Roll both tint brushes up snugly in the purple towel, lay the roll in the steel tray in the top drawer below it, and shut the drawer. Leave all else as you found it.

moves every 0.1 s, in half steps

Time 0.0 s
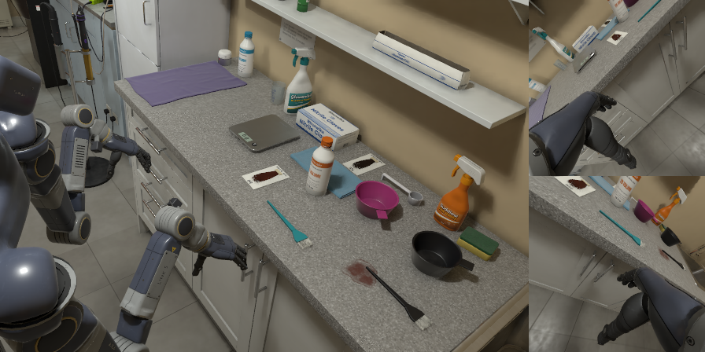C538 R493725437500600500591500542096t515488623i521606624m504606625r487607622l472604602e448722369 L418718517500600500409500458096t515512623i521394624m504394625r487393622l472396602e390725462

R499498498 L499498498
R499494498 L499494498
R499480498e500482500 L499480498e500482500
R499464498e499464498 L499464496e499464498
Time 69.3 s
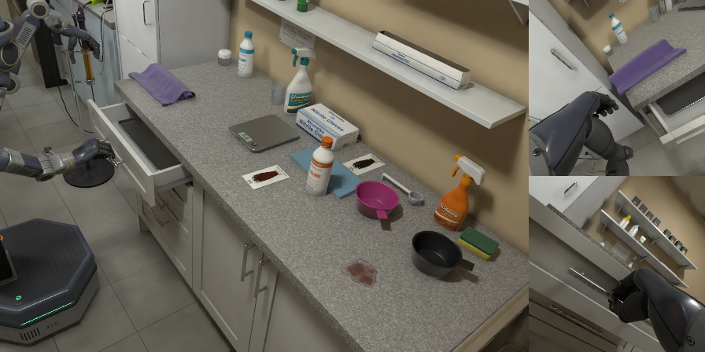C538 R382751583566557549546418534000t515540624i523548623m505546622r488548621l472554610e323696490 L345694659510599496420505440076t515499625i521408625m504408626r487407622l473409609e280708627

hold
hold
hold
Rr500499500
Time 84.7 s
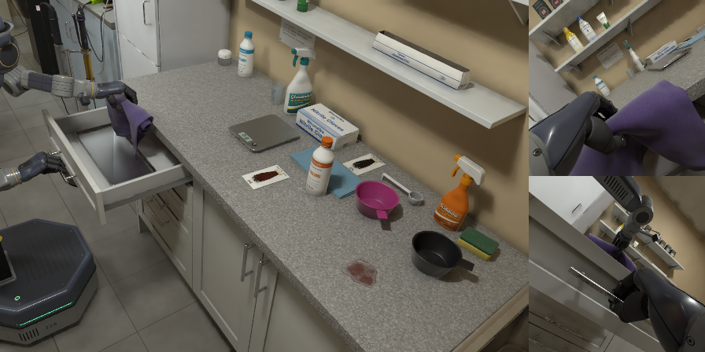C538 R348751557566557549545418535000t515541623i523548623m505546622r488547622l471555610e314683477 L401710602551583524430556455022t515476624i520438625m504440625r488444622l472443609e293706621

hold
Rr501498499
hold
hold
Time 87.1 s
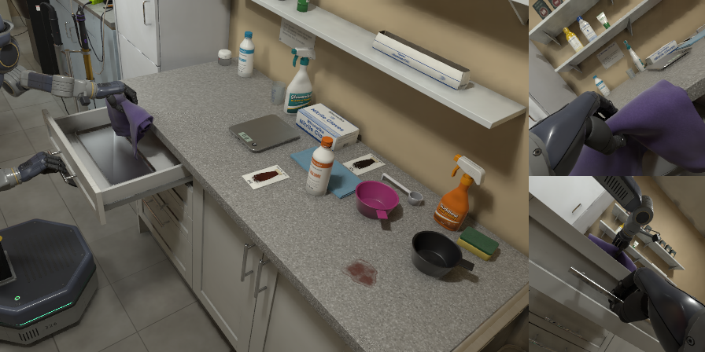C538 R348751557566557549545418535000t515541623i523548623m505546622r487547621l471554610e314683477 L401710602551583524430556455022t515476624i520438625m504440625r488444622l472443609e293706621

hold
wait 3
L481526491500500503500
L466554482499502504500
L456562473495502506500
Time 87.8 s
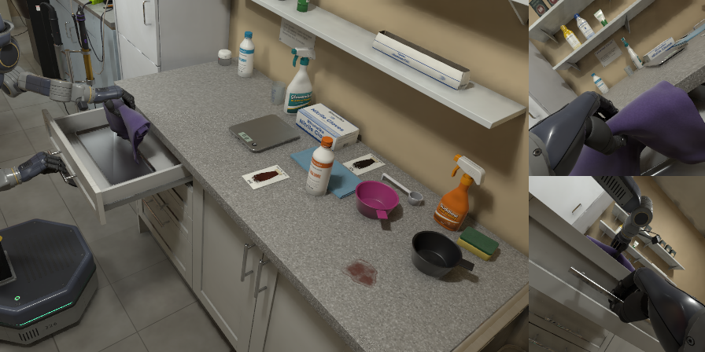C538 R348751557566557549545418535000t515541623i523548623m505546622r487547621l471554610e314683477 L398717600549584523429554455022t515476624i520438625m504440625r488444622l472443609e290707620

L449560468493500510500
L449556465491500516500
L449552465487500521500
L452550467483500527500
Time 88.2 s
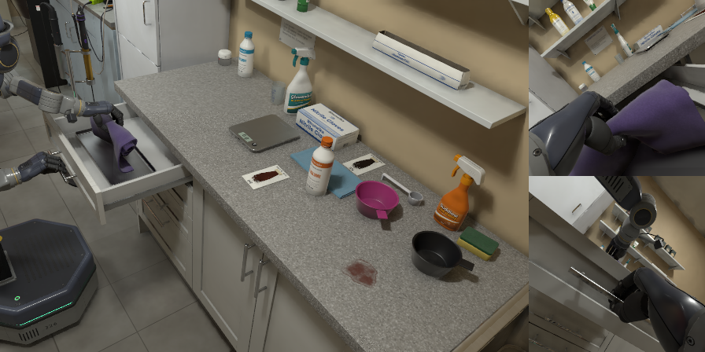C538 R348751557566557549545418535000t515541623i523548623m505546622r487547621l471554610e314683477 L387730592540590517423543452022t515476624i520438625m504440625r488444622l472443609e284708619

L457548471480500530500
L466542475479500532500
L476540482479500532500t500497500
L487534491479500532500
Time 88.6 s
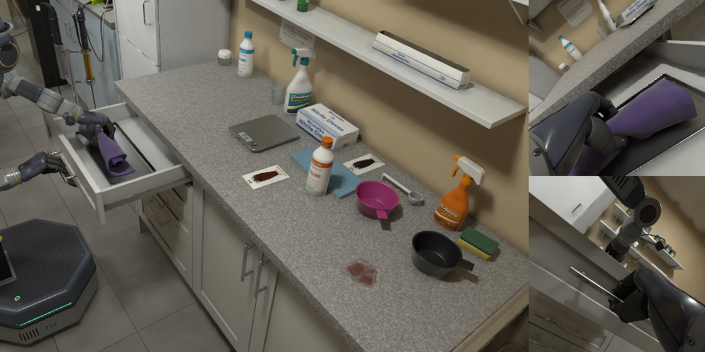C538 R348751557566557549545418535000t515541623i523548623m505546622r487547621l471554610e314683477 L379741586517599502417516447022t515476624i520438625m504440625r488444622l472443609e286708619

L494530498480500535500
L502528504481500533500r500501500
L510530510479500532500i501502501
Rr501498500 L517532517479500532500e546484509
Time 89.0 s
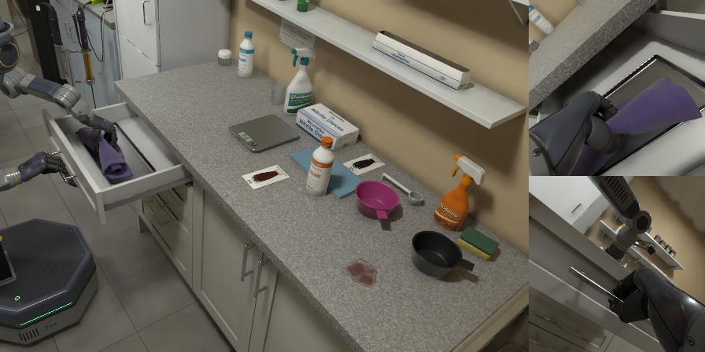C538 R348751557566557549545418535000t515541623i523548623m505546622r487547621l471554610e314683477 L378748585492599487416486447021t515476625i521438625m504440625r487444622l472443609e293706619

L519532519482500529500t500496500i500503500m500501500l500501500e547480510
L512518511488500516500r500502499l500502500
Rl502493498 L502504504t500495499i500503499m500502500
L499500502500500500500r500502500
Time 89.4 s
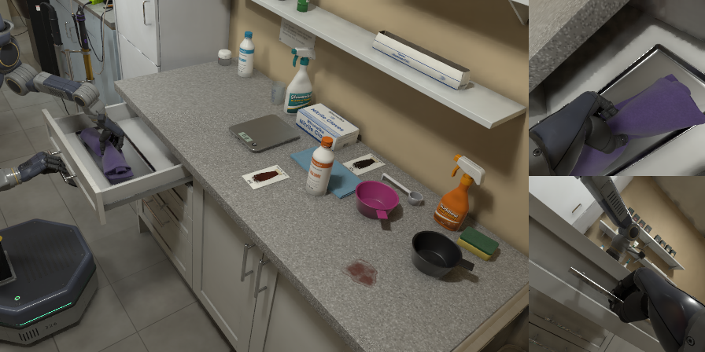C538 R348751557566557549545418535000t515541623i523548623m505546622r488547622l471554611e314683477 L381752588478595478419469449021t515476625i521440626m504441625r487446622l472444609e300703620

L497500500i500503500r500502500
Rl503493497
hold
Lt500494499l500501500
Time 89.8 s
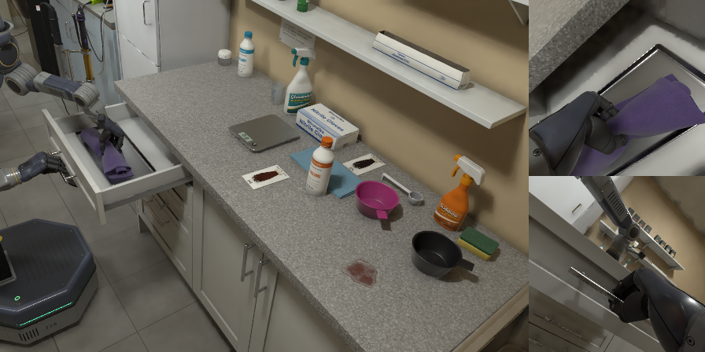C538 R348751557566557549545418535000t515541623i523548623m505546622r488547622l472554610e314683477 L381752588478595478419470449020t515477625i521440626m504442626r487447622l472445609e300703620

L502500504495500506500
Rl502494498 L509500509490500517500
L515500513486498522500m500501500
L515498513486498522500i500502499
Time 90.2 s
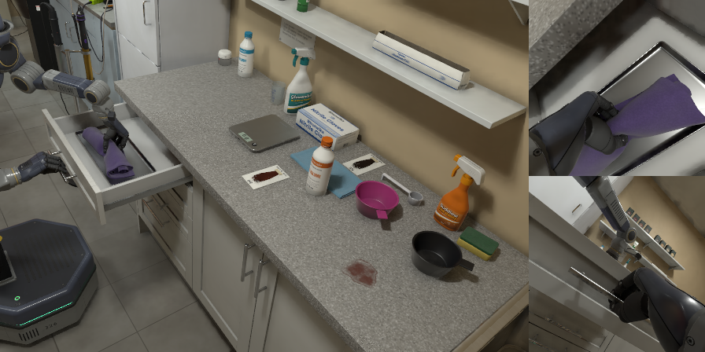C538 R348751557566557549545418535000t515541623i523548623m505546622r488547622l471554610e314683477 L383752589468590472424458451020t515477625i521441626m504442626r487447622l472446609e305700620

L510498510490500517500t500493499
Lr500502500
hold
hold
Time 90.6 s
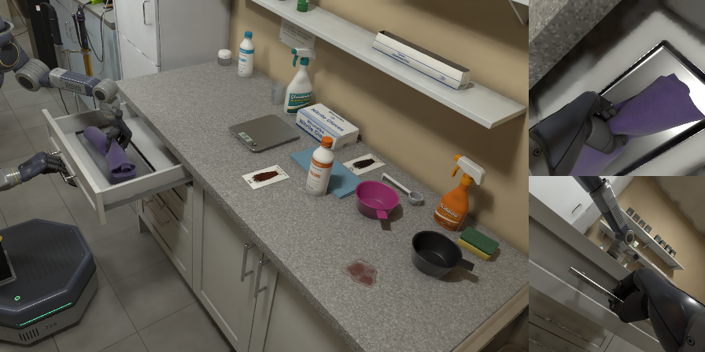C538 R348751557566557549545418535000t515541623i523548623m505546622r488547622l471554610e314683477 L384752590461586468427450453020t515476625i521440626m504442626r487447622l472446609e310698620

Rr500498498
hold
L497498500500500497500t500496500i500499500m500497500r500497500l500497501
L496496499502500494500t500505500i500487501m500485501r500487501l498486502
L496496499503500492500t500515499i500477500m500479500r500470500l499471501
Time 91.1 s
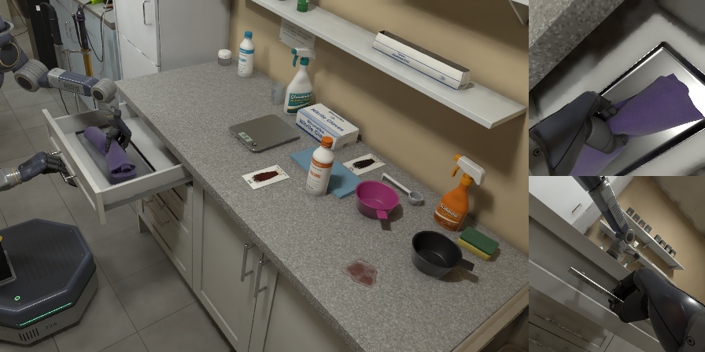C538 R348751557566557549545418535000t515541623i523548623m505546622r487547621l471554610e314683477 L384752590463587468426452453023t515477625i521437626m504439626r487443623l471441611e309698620

L496496499506500492500t500517499i500477499m500476499r501474500l500471499
L494498498506500492500t500513499i500477498m501477499l501483498
Rl503493498 L494502498505500494500i500481498m501480499r501486498l502491498
L494504501504500495500t500502500i500484498m501484499r500488498l501495499
